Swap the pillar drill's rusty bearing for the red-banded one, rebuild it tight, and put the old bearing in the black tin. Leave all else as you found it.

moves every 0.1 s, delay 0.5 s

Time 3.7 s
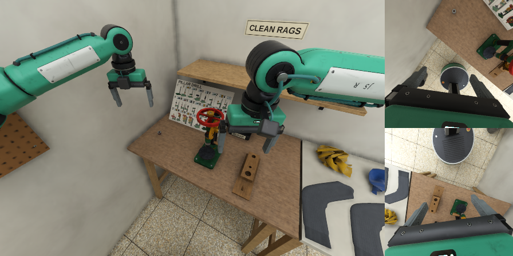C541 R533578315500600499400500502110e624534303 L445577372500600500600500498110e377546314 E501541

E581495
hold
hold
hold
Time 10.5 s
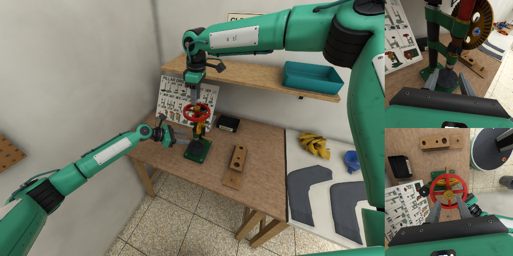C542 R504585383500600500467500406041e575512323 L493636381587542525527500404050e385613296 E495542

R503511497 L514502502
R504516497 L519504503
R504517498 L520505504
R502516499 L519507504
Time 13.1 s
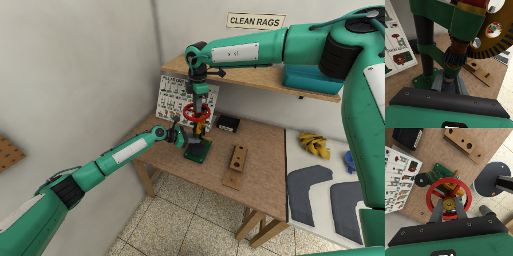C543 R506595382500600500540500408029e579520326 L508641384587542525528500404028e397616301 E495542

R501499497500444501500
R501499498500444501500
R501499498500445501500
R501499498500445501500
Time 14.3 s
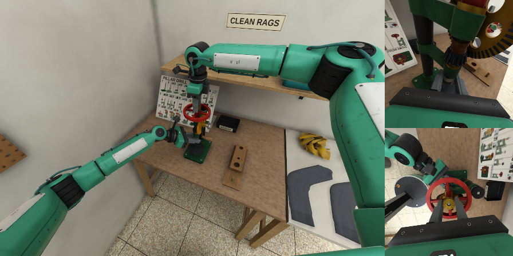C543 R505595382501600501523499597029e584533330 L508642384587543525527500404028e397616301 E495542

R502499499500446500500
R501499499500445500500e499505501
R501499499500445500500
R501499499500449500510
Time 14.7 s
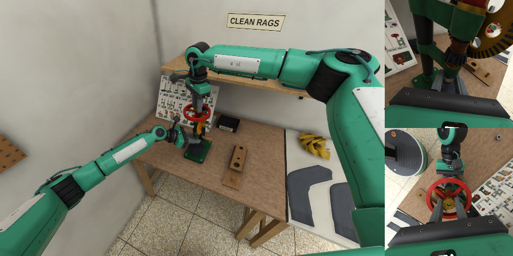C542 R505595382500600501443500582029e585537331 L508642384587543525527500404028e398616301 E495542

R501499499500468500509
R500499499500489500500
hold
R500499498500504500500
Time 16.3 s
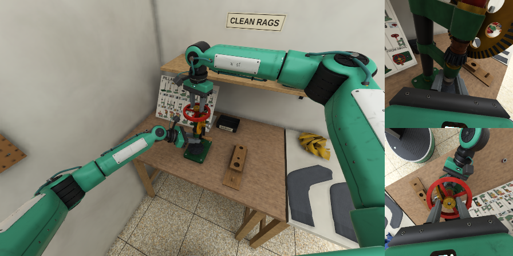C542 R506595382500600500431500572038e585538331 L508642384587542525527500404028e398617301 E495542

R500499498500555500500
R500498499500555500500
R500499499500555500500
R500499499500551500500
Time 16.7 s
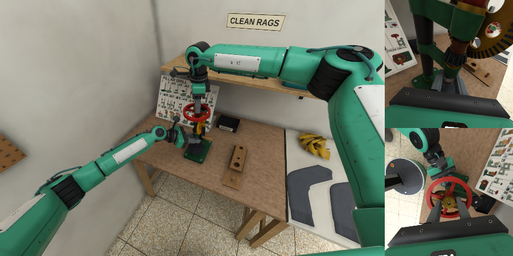C542 R506595382500600500507500600038e584534330 L508642384587542525527500404028e398617301 E495542

R500499498500532500500e496494499
R501499498500511500500
hold
R500499499500500500462
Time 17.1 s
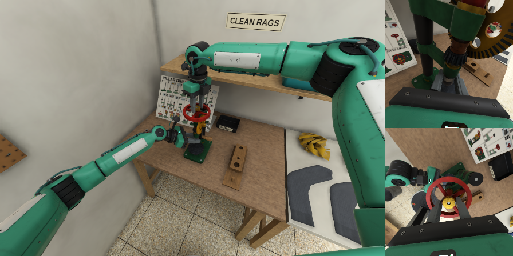C542 R506595382500600500579500562038e583531330 L508642384587542525527500404028e398617301 E495542

R500499499
hold
hold
hold
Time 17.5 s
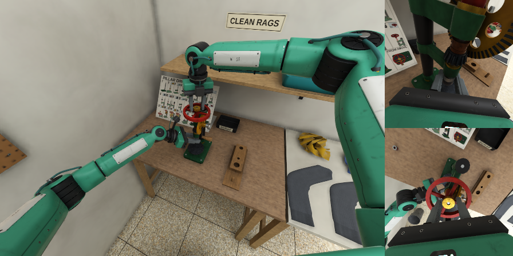C542 R506595382500600500599500517038e582528329 L508642384587542525527500404028e398617301 E495542

hold
hold
hold
hold
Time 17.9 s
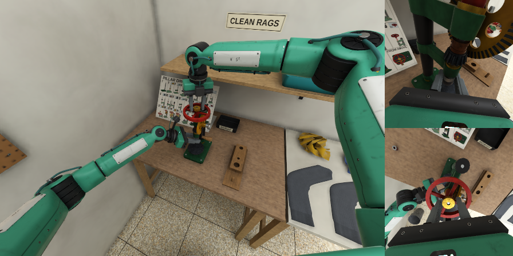C542 R506595382500600499599500517038e582528329 L508642384587542525527500404028e398617301 E495542

hold
R501499499501477500500
R501499499501454500500
R501499499500446500500
R500499499500445500500
R500499499500445501500e500508502
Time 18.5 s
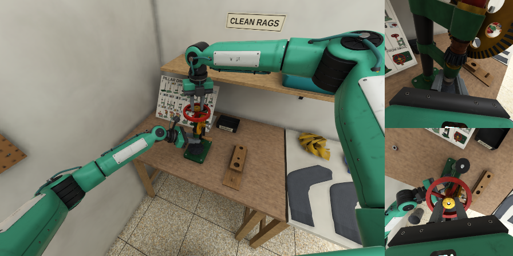C542 R506595382500600499599500517029e582528329 L508642384587542525527500404028e398617301 E495542

R500499499500445501500
R500499498500445501500
R500499498500445500500
R500499498500445500500
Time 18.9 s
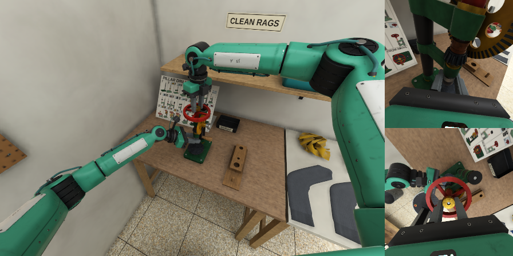C542 R506595382501600500568500573029e583531330 L508642384587542525527500404028e398617301 E495542

R500499498500445500500
R500499498499445500500
R500499498499445500500e499506501
R501499497500445501500
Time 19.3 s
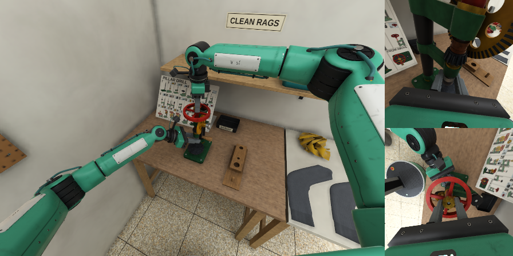C543 R506595382500600500491500600029e584534330 L508642384587542525527500404028e398617301 E495542

R501499497500445500500
R501499498500445500500
R501499498499445500500
R501499498499445500500
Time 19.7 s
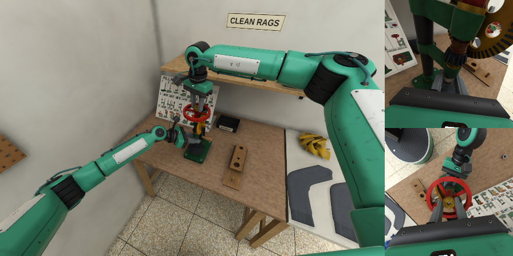C543 R505595382501600500420500561029e584538331 L508642384587542525527500404028e397617301 E495542

R501499497500448500510e499504501
R501499497500468500509
R501499498499489501500
hold
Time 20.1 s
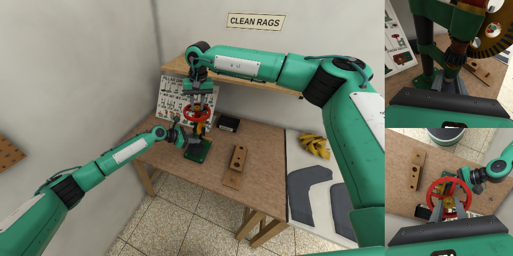C543 R506595382500600501402500482029e585540331 L508642384587543525527501404028e397616301 E495542

R500499499500504500500
R500499499500523500500
R500499499500544500500
R500499499500553500500
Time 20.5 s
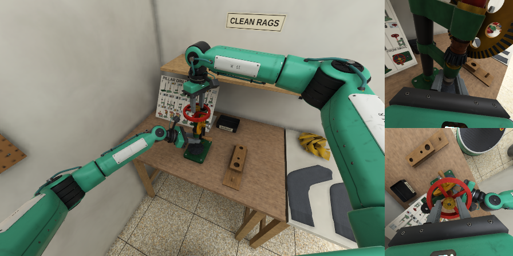C542 R506595382500600500429501430038e585542332 L508642384587542525527500404028e397617301 E495542

R500499498500555500500e496494500
R500499498500555500500
R501499499500555500500
R501499499500555500500
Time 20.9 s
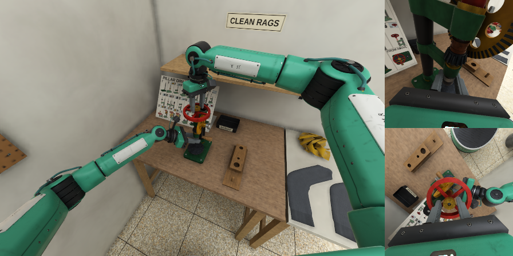C542 R506595382500600500414500448038e585542332 L508642384587542525527500404028e398617301 E495542

R500499499500555500500
R500499498500555500500e496493499
R500498499500556500500
R500498499500555500500
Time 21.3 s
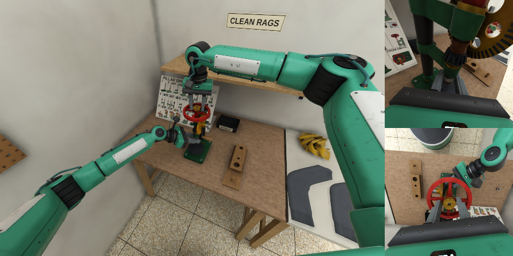C542 R505595382500600500404500528038e585539331 L508642384587542525527500404028e398617301 E495542

R500499499500555500500
R501499498500555500500
R500499498500555500500e496493499
R500499499501555500500
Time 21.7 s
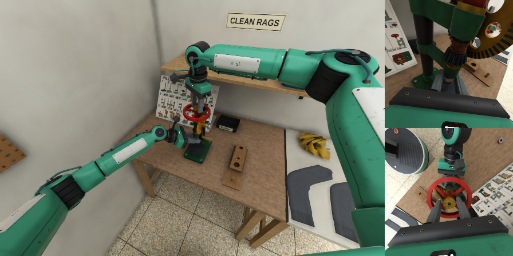C542 R506595382500600500456500590038e584536331 L508642384587542525527500404028e398617301 E495542

R500499499501555500500
R500499498500555500500e495492499
R500499498500555500500
R500499499500555500500
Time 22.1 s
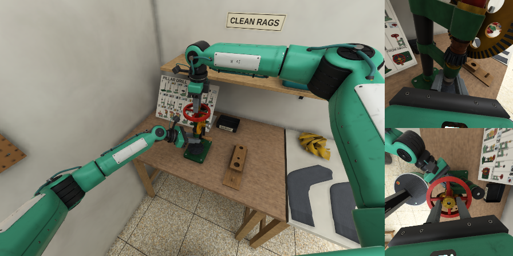C542 R506594382500600499538501593038e584534330 L508642384587542525527500404028e397617301 E495542

R501500499500555500500
R501499499500555500500e494490497
R500498499500555500500
R500498498500555500500
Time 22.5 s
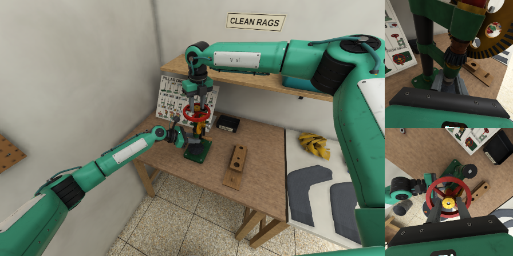C543 R506595382500600500590500544038e583530329 L508642384587542525527500404028e397617301 E495542

R500499498500555500500
R500499498500555500500
R500499499500551500500e491490497
R501499499500532500500
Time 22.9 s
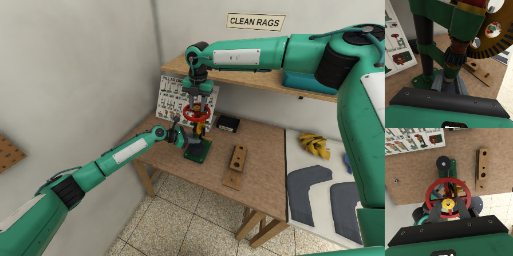C542 R506595382500600500588500453038e581525328 L508642384587542525527500404028e397617301 E495542

hold
hold
R500499499500500500462
hold
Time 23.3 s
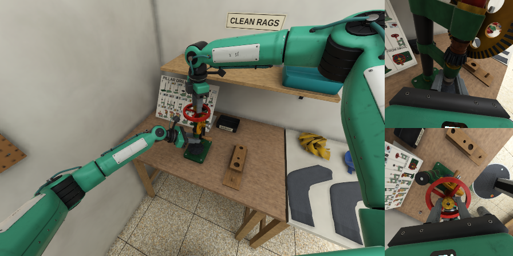C542 R505595382500600500526500403038e579520326 L508642384587542525527500404028e397617301 E495542

hold
hold
hold
hold
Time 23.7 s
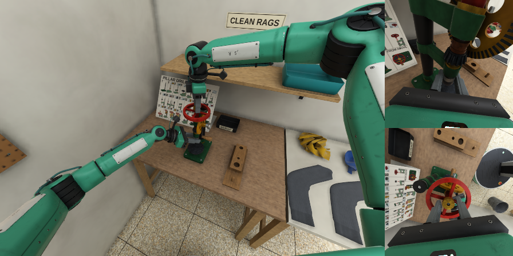C542 R506594382500600500507500400038e578518326 L508642384587542525527500404028e397617301 E495542

R500499498500477500500
R500499498500453500500
R500499498500445500500
R501499498500445501500
R501499498500444501500
R500499498500444501500e501512505
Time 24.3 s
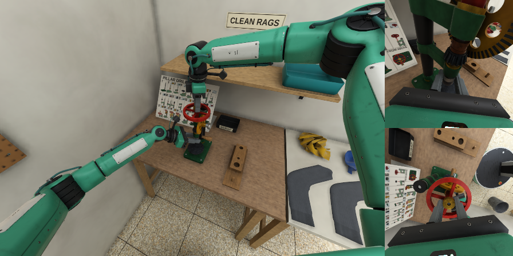C543 R506594382500600500511500401029e578518326 L508642384587542525527500404028e397617301 E495542

R500499498500444500500
R500499498500445501500
R501499498500444501500
R501499498500444501500
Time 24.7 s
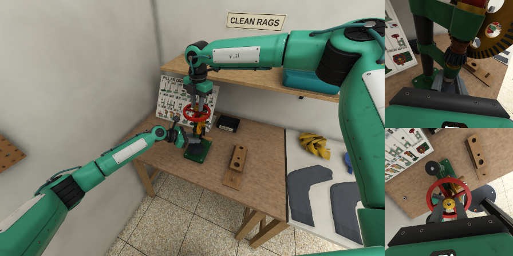C543 R506594382500600500580500440029e581523327 L508642384587542525527500404028e397617301 E495542

R501499498500444501500
R501499498500444501500e500509503
R501499498499445501500
R501499498499445500500
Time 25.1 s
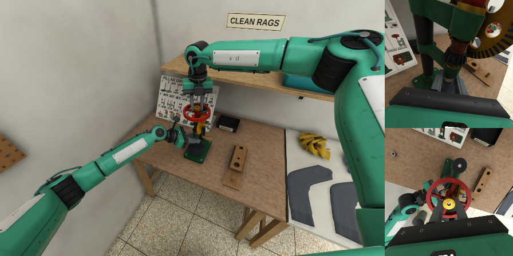C543 R505594382501600500598499519029e582528329 L508642384587542525527500404028e397617301 E495542

R501499499499444500500
R501499499499444500500
R502499499500445501500
R502499499500445500500e500508502
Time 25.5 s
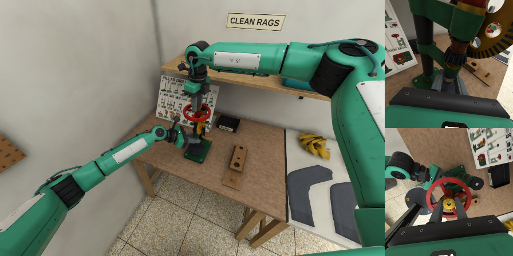C543 R505594382500600501552499586029e583531330 L508642384587543525527500404028e397616301 E495542

R502499499500445500500
R501499499500445500500
R501499499500445500500
R501499499500445500500e497505502
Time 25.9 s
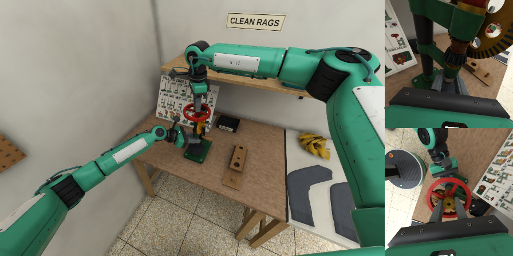C542 R505594382501600500481500598029e584536331 L508642384587543525527500404028e397616301 E495542

R501499499500445500500
R501499499500445500500
R501499499500445500500
R501499499500448500510
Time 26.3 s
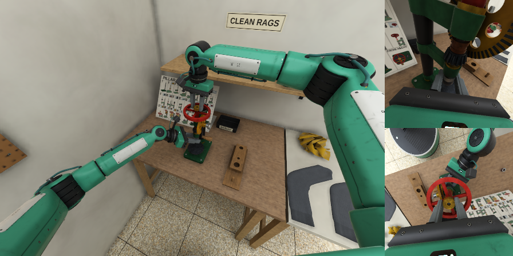C542 R505594382500600500410500543029e585539331 L508642384587543525527500404028e398616301 E495542

R501499499500468500509
R500499499500489501500
hold
R500499498500504500500
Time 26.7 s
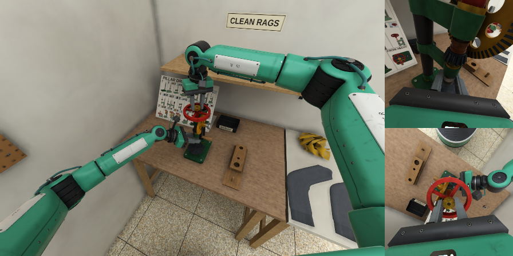C542 R506594382500600500408500462029e585541332 L508642384587543525527500404028e398616301 E495542

R500499499500524500500e497496500
R500499499500544500500
R500499499500553500500 L500498499
R500499498500555500500
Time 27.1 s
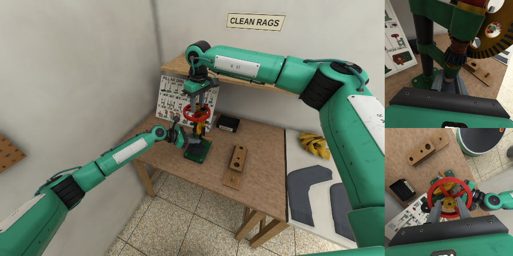C542 R506594382500600500429500429038e585543332 L508642384587542525527500404028e397617301 E495542

R501499498500555500500e498494499
R501499498500555500500
R500499499500555500500
R500499499500555500500
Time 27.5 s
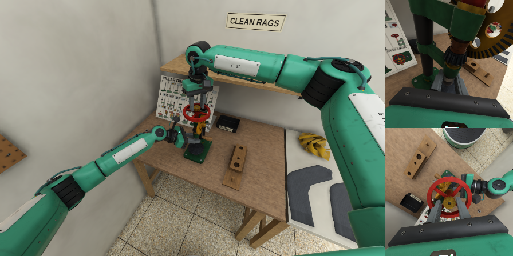C542 R506595382500600500406500466038e585541332 L508642384587542525527500404028e398617301 E495542

R500499499500555500500
R500498498500555501500e497493499
R500499498500555501500
R500499498500556500500
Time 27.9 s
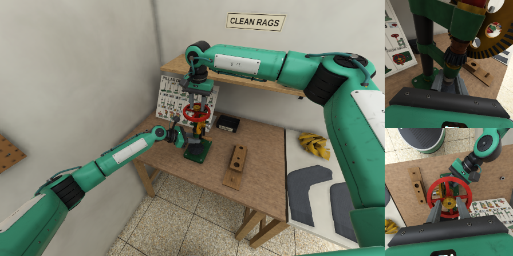C542 R506594382500600500412500547038e585539331 L508642384587542525527500404028e397617301 E495542

R500499499500556500500
R500499499500555500500
R501499499500554500500e495492499
R500499499500555500500
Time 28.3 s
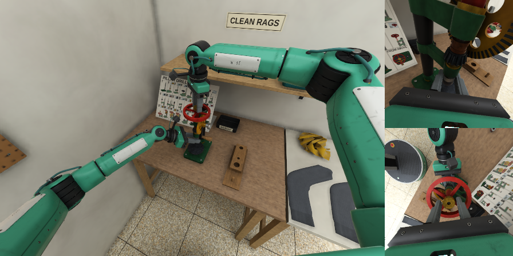C543 R506594382500600500476500597038e584536331 L508642384587542525527500404028e397616301 E495542

R499498498500555500500
R500499498500555500500
R500499498500555500500
R500499499500555500500e493490498
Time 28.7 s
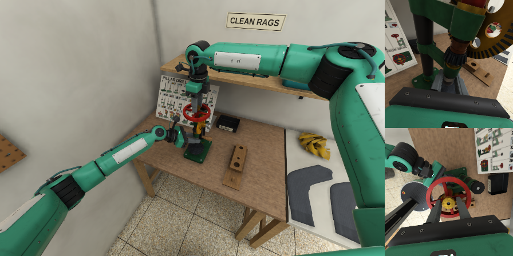C543 R506594382500600500547500588038e584533330 L508642384587542525527500404028e397616301 E495542

R501499499500555500500
R500498499500555500500
R500499498499555500500
R500499498500555500500
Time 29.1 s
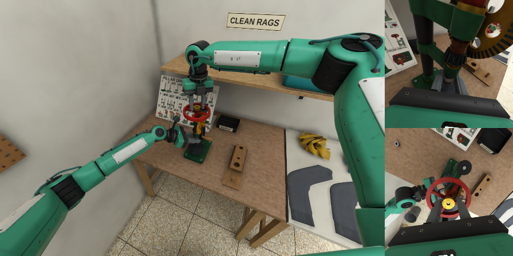C543 R506594382500600500599500514038e583529329 L508642384587542525527500404028e397616301 E495542

R500499498500555500500
R500499499500551500500e491489497
R501499499500532500500
hold
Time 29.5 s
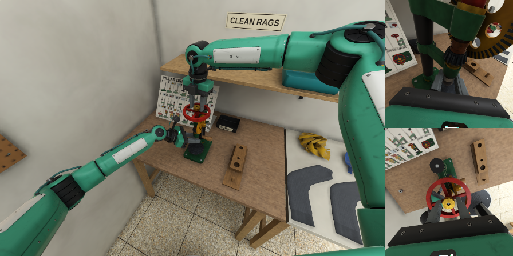C542 R506594382500600500577500436038e581524328 L508641384587542525527500404028e397616301 E495542

hold
R500499499500500500462
hold
hold
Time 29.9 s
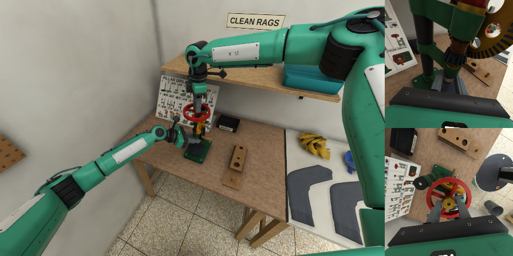C543 R506594382500600500511500401038e579519326 L508642384587542525527500404028e397617301 E495542

hold
hold
hold
hold
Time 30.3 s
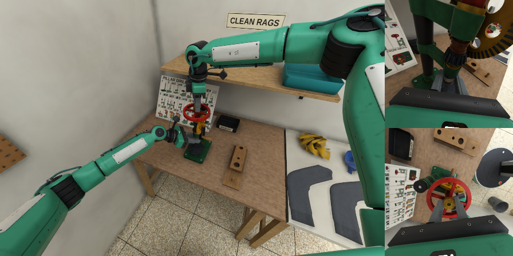C543 R506594382500600500507500400029e578518326 L508642384587542525527500404028e397617301 E495542

hold
R499499498
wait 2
R500499498500477500500
R500499498500453500500
R500499498500445500500
R500499498500445501500
R500499498500445501500
R500499498500444501500
R500499498500444500500e501512504
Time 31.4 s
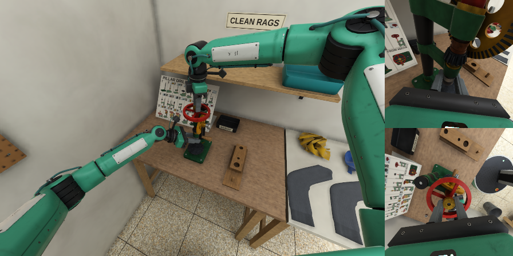C543 R505594382500600500530500405029e579519326 L508642384587542525527500404028e397617301 E495542

R500499498500445501500
R500499498500445501500
R500499498500445501500
R501499498500445501500e501510503
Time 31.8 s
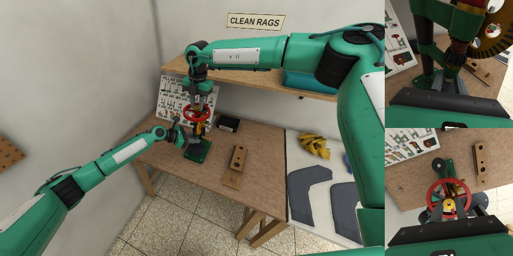C543 R505594382500600500591500458029e581525328 L508642384587542525527501404028e397616301 E495542

R501499498500445501500
R501499498499445500500
R501499498499445500500
R501499498499445500500
